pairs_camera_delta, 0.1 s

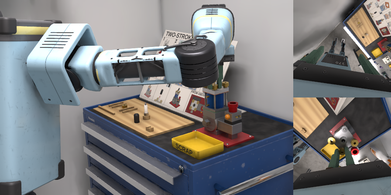R 208 -39 1410, 5 96 29, 99 -9 11, 18. L -300 -370 1547, 6 95 30, 93 6 -37, 110. Base. Camera 558, -6 -95 -29

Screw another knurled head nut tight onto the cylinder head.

R: position x=+1 y=+0 z=+0 grip=+15 | L: position x=+0 y=+0 z=+0 | base forward=+0 left=+0 turn_left=+0.0
